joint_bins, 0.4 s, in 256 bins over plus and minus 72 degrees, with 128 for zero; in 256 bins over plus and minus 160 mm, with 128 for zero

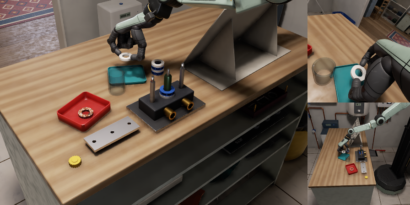R joints 10 45 31 27 -44 -25, 820 -29 73, -2 20 -98, 100 9 0, 23, tips 23 27 129, 22 85 131, 8 53 82, -13 49 72. Torso joints 834. Camera 208 685 628, 45 -64 -62, -81 -58 2

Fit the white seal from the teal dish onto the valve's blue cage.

128 123 142 124 120 134 44 128 128 128 128 128 128 128 128 128 128 128 128 128
